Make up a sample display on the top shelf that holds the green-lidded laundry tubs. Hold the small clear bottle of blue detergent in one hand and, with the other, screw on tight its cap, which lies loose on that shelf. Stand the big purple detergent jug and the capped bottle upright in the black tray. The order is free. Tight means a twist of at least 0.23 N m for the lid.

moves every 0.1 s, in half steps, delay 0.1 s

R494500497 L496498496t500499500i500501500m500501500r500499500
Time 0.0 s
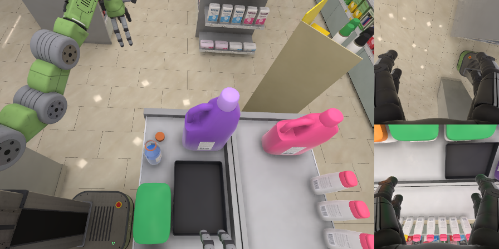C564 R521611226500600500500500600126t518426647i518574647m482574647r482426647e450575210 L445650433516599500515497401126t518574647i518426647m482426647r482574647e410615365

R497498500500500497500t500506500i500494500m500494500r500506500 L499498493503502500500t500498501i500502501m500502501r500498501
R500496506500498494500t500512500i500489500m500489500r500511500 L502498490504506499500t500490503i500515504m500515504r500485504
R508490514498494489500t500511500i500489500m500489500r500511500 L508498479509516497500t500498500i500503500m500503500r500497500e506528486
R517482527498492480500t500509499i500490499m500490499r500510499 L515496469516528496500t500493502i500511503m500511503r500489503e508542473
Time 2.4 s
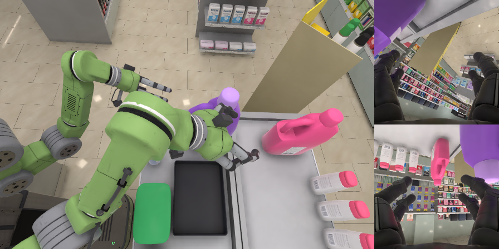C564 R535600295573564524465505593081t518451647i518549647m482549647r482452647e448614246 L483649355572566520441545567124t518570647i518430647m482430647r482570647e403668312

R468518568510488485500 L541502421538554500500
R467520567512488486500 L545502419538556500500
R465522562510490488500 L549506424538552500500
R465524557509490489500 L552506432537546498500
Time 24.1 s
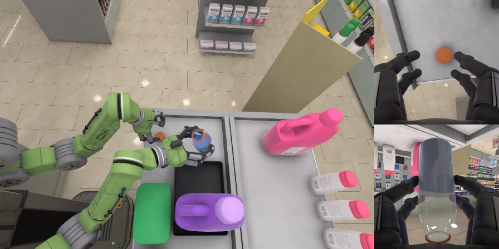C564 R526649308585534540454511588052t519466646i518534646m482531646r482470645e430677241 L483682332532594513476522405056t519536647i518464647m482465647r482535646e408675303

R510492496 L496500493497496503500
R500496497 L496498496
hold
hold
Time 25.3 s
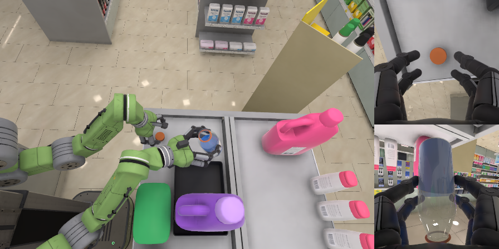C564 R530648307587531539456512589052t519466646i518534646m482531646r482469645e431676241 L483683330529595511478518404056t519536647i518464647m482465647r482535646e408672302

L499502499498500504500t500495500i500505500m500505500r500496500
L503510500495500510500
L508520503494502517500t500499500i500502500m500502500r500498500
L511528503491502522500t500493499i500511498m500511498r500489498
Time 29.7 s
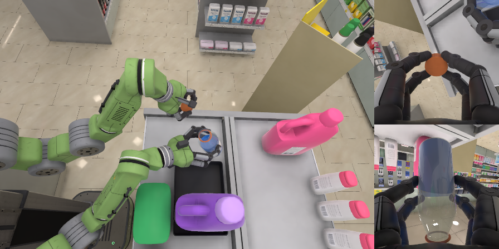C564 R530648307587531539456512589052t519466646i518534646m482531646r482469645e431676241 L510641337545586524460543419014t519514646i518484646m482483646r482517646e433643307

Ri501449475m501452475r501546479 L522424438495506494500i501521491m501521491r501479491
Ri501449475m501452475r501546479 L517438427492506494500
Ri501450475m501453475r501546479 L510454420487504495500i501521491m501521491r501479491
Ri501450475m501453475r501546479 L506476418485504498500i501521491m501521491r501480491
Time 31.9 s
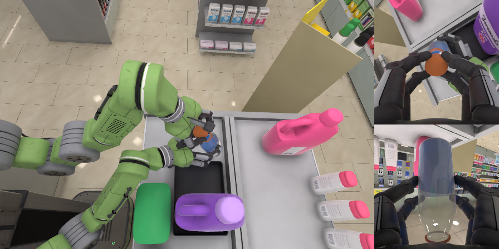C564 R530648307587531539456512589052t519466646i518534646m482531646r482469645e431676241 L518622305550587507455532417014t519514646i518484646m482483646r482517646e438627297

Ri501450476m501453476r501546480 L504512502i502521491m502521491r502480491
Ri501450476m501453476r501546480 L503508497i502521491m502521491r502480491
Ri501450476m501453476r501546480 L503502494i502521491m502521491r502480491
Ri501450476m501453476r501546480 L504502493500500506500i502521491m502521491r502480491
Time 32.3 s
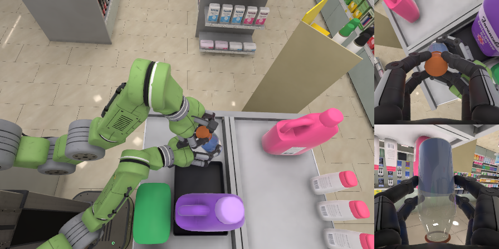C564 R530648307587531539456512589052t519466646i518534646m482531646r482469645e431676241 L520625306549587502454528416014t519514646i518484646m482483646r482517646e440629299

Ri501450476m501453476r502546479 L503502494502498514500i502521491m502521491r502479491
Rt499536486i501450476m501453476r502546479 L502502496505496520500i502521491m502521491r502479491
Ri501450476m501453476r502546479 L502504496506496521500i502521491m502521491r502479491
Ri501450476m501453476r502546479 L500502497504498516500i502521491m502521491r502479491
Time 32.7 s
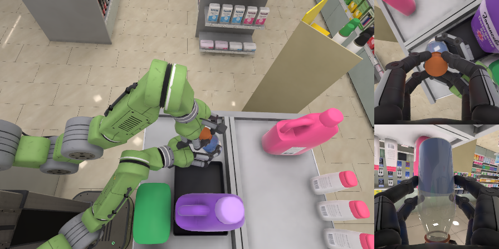C564 R530648307587531539456511589052t519466646i518534646m482531646r482469646e431676241 L521626306538592505452524416014t519514646i518484646m482483646r482517646e441623298

Ri501450476m502453476r502546479 Li502521491m502521491r502479491
Ri501450476m501453476r502546479 Li502521491m502521491r502479491
Ri501450476m501453476r502546479 Li502521491m502521491r502479491
Ri501450476m501453476r502546479 Li502521491m502521491r502479491
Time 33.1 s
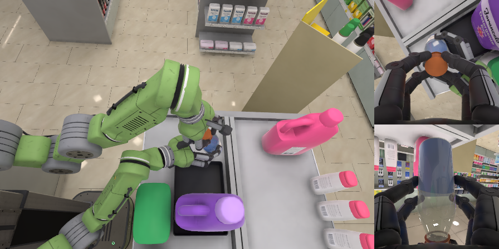C564 R530648307586532539456511589052t519466646i518534646m482531646r482469646e431676241 L522626306534594506451523416014t519514646i518484646m482483646r482517646e442618297

Ri501450476m501453476r502546479 L496500496507512502500i502521491m502521491r502479491
Ri501450476m501453476r502546479 L496500496514536503500i502521491m502521491r502479491
Ri501450476m501453476r502546479 L496500496523562504500i502521491m502521491r502479491
Ri501450476m501453476r502546479 L497500497530584505500i502521491m502521491r502479491e501498501
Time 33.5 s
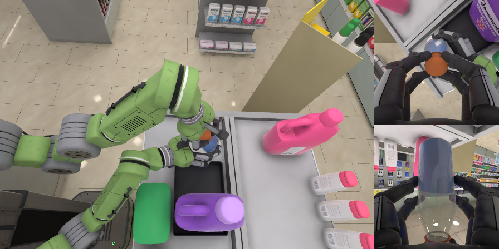C564 R530648307587531539456511589052t519466646i518534646m482531646r482469646e431676241 L521626306534594506436528428014t519514646i518484646m482483646r482517646e441618297

Ri501450476m501453476r502546479 L494500497535598508500i502521491m502521491r502479491e506498500
Ri501450476m501453476r502546479 L494500497538602508500i502521491m502521491r502479491
Ri501450476m501453476r502546479 L494500497538604508500i502521491m502521491r502479491e501498499
Ri501450476m501453476r502546479 L494500497537604507500i502521491m502521491r502479491e506502500
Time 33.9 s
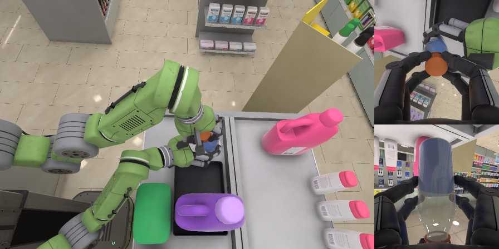C564 R530648307587531539456511589052t519466646i518534646m482530646r482469646e431676241 L521627306534594506406534498014t519514646i518484646m482483646r482517646e440617297

Ri501450476m501453476r502546479 L496500498537604507500i502521491m502521491r502479491e506502500
Ri501450476m501453476r502546479 L496500498537602507500i502521491m502520491r502479491e507502499
Ri501450476m501453476r502546479 L496498498538602508500i502521491m502520491r502479491e507502499
Ri501450476m501453476r502546479 L496500498538602508500i502521491m502520491r502479491e506500500
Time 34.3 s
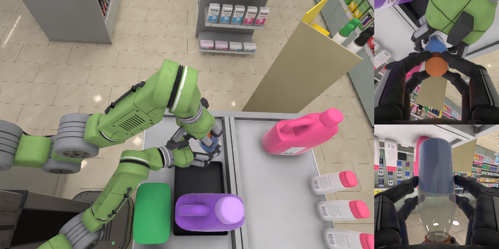C564 R530648307587531539456512589052t519466646i518534646m482531646r482469646e431676241 L521627306534594506433519572014t519514646i518484646m482483646r482517646e440617297

Ri501450476m501453476r502546480 L496498498537604507500i502521491m502520492r502479491e504500499
Ri501450476m501453476r502546480 L496500498537604507500i502521491m502520492r502479491e506500500
Ri501450476m501453476r502546480 L496500498537602507500i502521491m502520492r502479491e506500500
Ri501450476m501453476r502546480 L497500500539602507500i502521491m502520492r502479491e506498500
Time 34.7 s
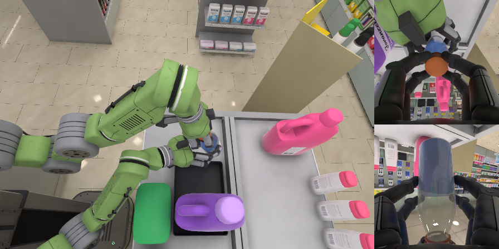C564 R530648307587531539456512589052t518466646i518534646m482531646r482470646e431676241 L521627306534594506505492600015t519514646i518484646m482483646r482517646e440617298

Ri501450476m501453476r502546480 L499500499539602507500i502521491m502520492r502479491e507500499
Ri501450476m501453476r501546480 L497498497537602507500i502521491m502520492r502479491e508502500
Ri501450476m501453476r501546480 L497498497537604507500i502521491m502520492r502479491e508502500
Ri501450476m501453476r501546480 L499500499538604508500i502521490m502520491r502479491e507500499
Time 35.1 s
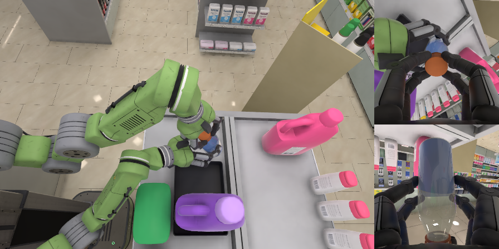C564 R530648307587531539456512589052t518466646i518534646m482531646r482470646e431676241 L521627306534594506572470562015t519514646i518484646m482483646r482517646e441617298

Ri501450476m501453476r501546480 L499500499538602508500i502521490m502520491r502479491e507498499
Ri501450476m501453475r501546479 L497498497537602507500i502521490m502520491r502480491e506500500
Ri501450476m501453475r501546479 L497500497538604506500i502521490m502521491r502479491e506502500
Ri501450476m501453476r501546479 L497500497538604506500i502521490m502521491r502479491e504502499
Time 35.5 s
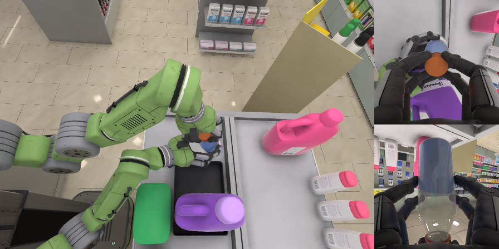C564 R530648307587531539456512589052t518466646i518534646m482531646r482469646e431676241 L522627306534594506593468484014t519514646i518484646m482483646r482517646e441617298

Ri501450476m501452475r501546479 L497498497534592507500i502521490m502521491r502479491e507502499
Ri501450476m501452475r501546479 L497498497527574505500i502521490m502520491r502479491
Ri501450476m501452475r501546479 L497500497517550503500t498487495i502521491m502519492r502479491e507502499
Ri501449475m501452475r501546479 L497498497510524502500t497488495i502521491m502517493r502480492
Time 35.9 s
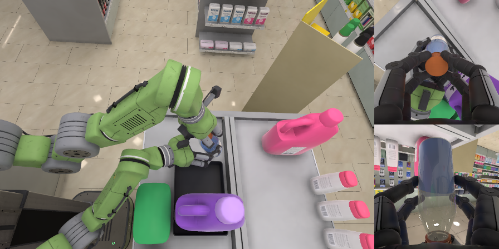C564 R530648307587532538457511590052t519466646i518534646m482531646r482470646e431676241 L522627306534594506566481427014t521513646i518483646m482486645r482516645e441617297

Ri501449475m501452475r501546479 L497498497t496489495i502520491m503515493r502481491
Ri501449475m501452475r501546479 Lt495490496i503519492m503513495r503483493
Ri501449475m501452475r501546479 Lt496491496i503518493m503512495r503484494
Ri501449475m501452475r501546479 Lt498496498i501509497m501506498r501492497
Ri501449475m501452475r501546479 Lt501500500i500501500m500501500r500500501
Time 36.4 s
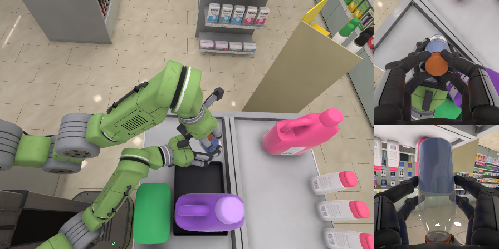C564 R530648307587532537458511590052t519466646i518534646m482531646r482470646e431676242 L522627306533594506563483424014t521513646i518483646m482486645r482516645e441617297

Ri501449475m501452475r501546479 Lt500501500i500499500m500499500r500501500
Ri501450476m501452475r501546479 Lt499502500m500498500r500501500
Ri501450476m501452475r501546479 Lt499503500i500499499m500497500r500502499
Ri501450476m501452475r501546479 Lt499504500i500498499m500496500r500502499
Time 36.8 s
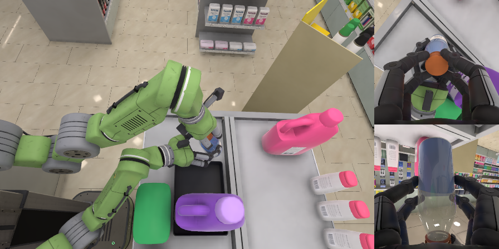C564 R530648307587532538457511590052t519466646i518534646m482531646r482470646e431676242 L522627306533594507562483423016t523513645i518480646m482486645r482518646e441617297

Ri501450476m501452475r501546479 Lt497513501i500492500m500487501r500509500
Ri501450476m501452475r501546479 Lt497519501i500487500m500481501r500512501
Ri501450476m501452475r501545479 Lt496517500i500487500m500479501r500509501
Ri501449475m501452475r501545479 Lt498506501i500495501m500490501
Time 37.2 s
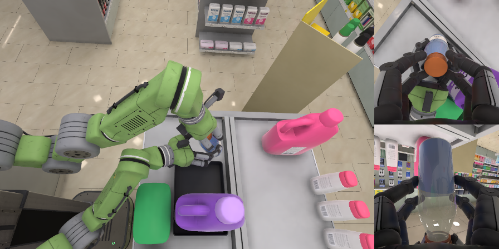C564 R530647307587532538456512589052t519466646i518534646m482531646r482470646e431676242 L522627306533594507561484423036t521525646i518473646m482476646r482525646e441617297

R497498497501498499500i501449475m501452475r501545479 Lt499499501i500501501m500499501
Ri501450476m501452475r501545480 Lm500504500
Ri501450476m501452475r501545479 Lt500498500m500504500
Ri501449475m501452475r501545479
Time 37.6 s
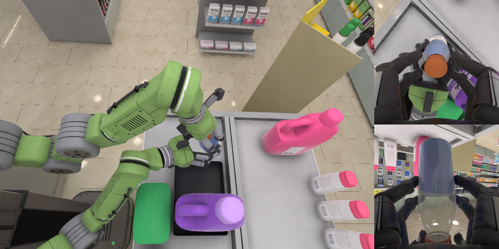C564 R530648307587531539455511589052t519466646i518534646m482531646r482470646e431676241 L522627306533594507561484423046t519531647i518469647m482468647r482529646e441617297

Ri501449475m501452475r501545479
R494496497i501450476m501452475r501545480
Ri501450476m501453475r501545479
Ri501449475m501452475r501545479
Ri501449475m501453475r501545479
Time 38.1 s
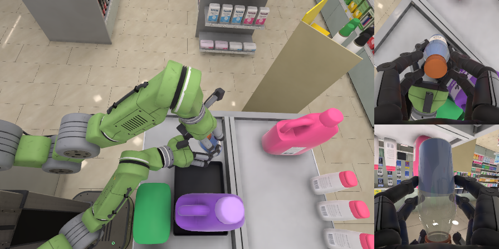C564 R530648307587531539455512589052t519466646i518534646m482531646r482470646e431676241 L522627306533594507561484423044t519530647i518470647m482470646r482529646e441617297

Ri501449475m501453475r501545479 L494494497
Ri501450476m501453475r501545479 L492488497500500497500
R497498497500502500500i501450476m501453475r501545479 L489478500502500493500
R496500496i501449475m501453475r501545479 L484468504502498487500
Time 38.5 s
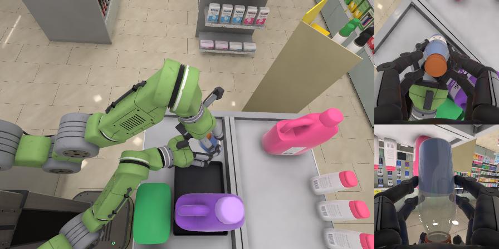C564 R530648307587531539456512589052t519466646i518534646m482531646r482470646e431676241 L522626306535593507561483423044t519530647i518470647m482470646r482529646e441617297

R492504494500504503500i501449475m501453475r501545479 L481462515503494483500
R490510493500510506500i501449475m501453475r501545479 L482462531505490482500
R490514490501514507500i501450476m501453475r501545479 L484468548505486479500
R493518487501516510500i501450475m501453475r501545479 L482476563506482478500
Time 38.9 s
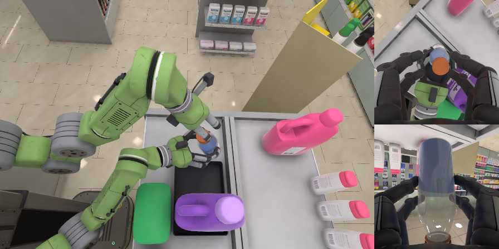C564 R529650306588534534460510591052t519466646i518534646m482531646r482470646e431676242 L519618312546588511563477426044t519530647i518470647m482470646r482529646e438619298

R498518486500518511500i501449475m501453475r501545479 L478482570506480478500
R501514483501518510500i501449475m501453475r501545479 L472484573506478478500
R501512480501518510500i501449475m501453475r501545479 L465488571506476480500
R499510479502520511500i501450475m501453475r501545479 L458494569505476482500
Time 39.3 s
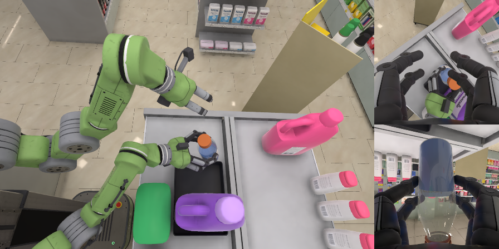C564 R529655303588541523472507596052t519466646i518534646m482531646r482470646e430675244 L515614329558578523569468435044t519530647i518470647m482470646r482529646e435627304

R499506479502520511500i501450475m501453475r501545479e504486507 L452496566505474482500e495550527
R499506482501520510500i501450475m501453475r501545479 L448498568503474483500
R501506483500520511500i501449475m501453475r501545479 L444500566501474483500
R501506483501520510500i501449475m501453475r501545479 L440502564501474483500
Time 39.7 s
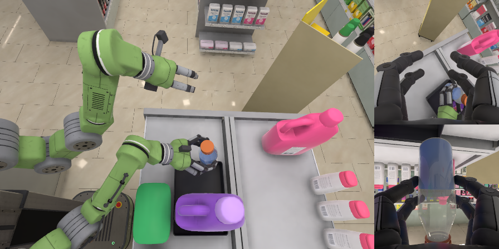C564 R530657299587548510486504599052t519466646i518534646m482531646r482470646e431672246 L505614344563569536575459448044t519530647i518470647m482470646r482529646e432637309

R499508482501518510500i501450475m501453475r501545479 L437502562499474484500
R498510480501518510500i501450475m501453475r501545479 L434502559498474486500
R499508479501520510500i501450475m501453475r501545479 L432502553495476488500
R501512480501518510500i501450475m501453475r501545479 L430502549490478490500
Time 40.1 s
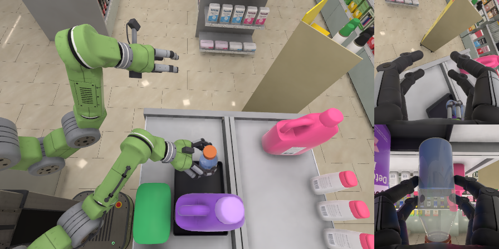C564 R530660295584554499500503600052t519466646i518534646m482531646r482470646e433668248 L491614359563562547578449463044t519530647i518470647m482470646r482529646e426646315

R501514483503516509500i501450475m501453475r501545479 L435500544489480491500
R498520486501514507500i501450475m501453475r501545479e506488503 L438500539487482495500e483502532
R498526489500512506500i501450475m501453475r501545479 L448500529487486498500
R497536491501508504500i501450475m501453475r501545479 L464498517490490498500
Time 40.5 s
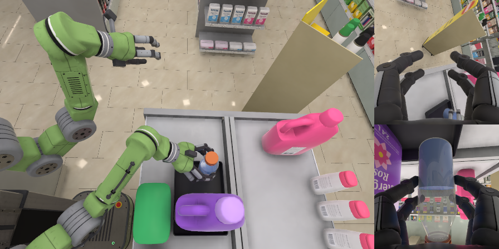C564 R531664292580559491510502599052t519466646i518534646m482531646r482470646e434665249 L479615368560562550578442477044t519530647i518470647m482470646r482529646e420648321

R497542491500504503500i501450475m501453475r501545479 L479498506494494500500
R497544494i501450475m501453475r501545479
R496536496i501450475m501453475r501545479
R497526497i501450475m501453475r501545479
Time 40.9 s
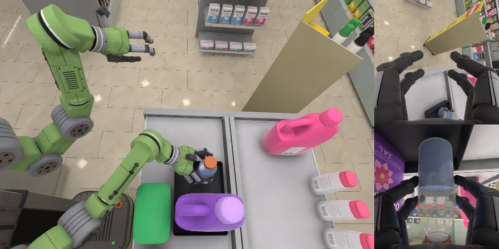C564 R531673291578561487514503599052t519466646i518534646m482531646r482470646e433667248 L474615371558564550579441484044t519530647i518470647m482470646r482529646e418647323

R496516498i501450475m501453475r501545479
R496508498i501450475m501453475r501545479 L496498498
R496502498i501450475m501453475r501545479
Ri501450475m501453475r501545479
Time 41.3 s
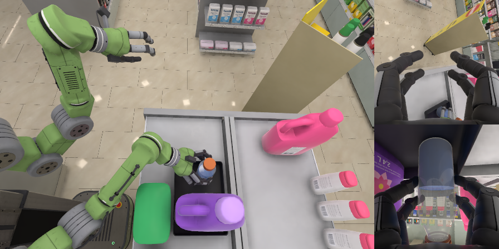C564 R531678291578561487514502599052t518466646i518534646m482531646r482470646e432669247 L474615371558564550579441484044t519530647i518470647m482470646r482529646e418647323

Ri501450476m501453476r501545480
Ri501450476m501453476r501545480
Ri501450476m501453476r501545480
Ri501450475m501453475r501545479
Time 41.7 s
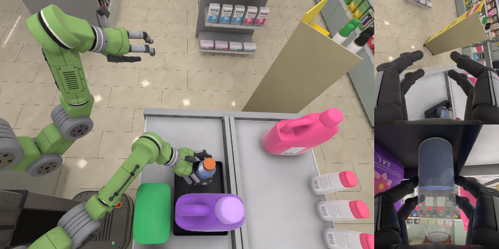C564 R531678291578561487514502599052t518466646i518534646m482531646r482470646e432670247 L474615371558564550579441484044t519530647i518470647m482470646r482529646e418647323

Ri501450475m501453475r501545479
Ri501450476m501453476r501545480 L497498500
Ri501450476m501453476r501545480
Ri501450476m501453476r501545480
Ri501450476m501453476r501545480
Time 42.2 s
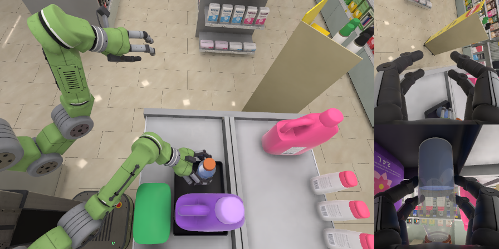C564 R531678291578561487514502599052t518466646i518534646m482531646r482470646e432670247 L474615371558564550579441484044t519530647i518470647m482470646r482529646e418647323

Ri501450476m501453476r501545480
R497502497t500528491i501460485m501462484r501536487
Rt500510498i500485497m500486497r500513498
Rt500499500i500500501m500500501r500500501
Rt500499500i500501500m500501500r500499500
Rt500499500i500501500m500501500r500499500
